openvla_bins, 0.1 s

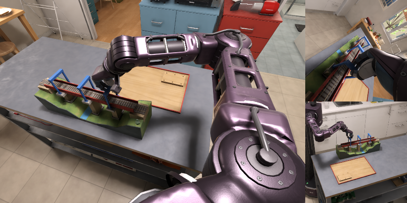R -155 -47 520, 4 45 89, -97 -21 15, 7, tips 12 29 104, 20 49 105, 5 48 106, -9 36 47, -18 35 43. Base. Head -37 53. Camera 599, 0 -61 -80

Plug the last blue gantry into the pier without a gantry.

128 129 129 128 128 128 0 128 128 128 128 128 128 128 128 128 128 128 128 128 128 128 128 128 128 128 128
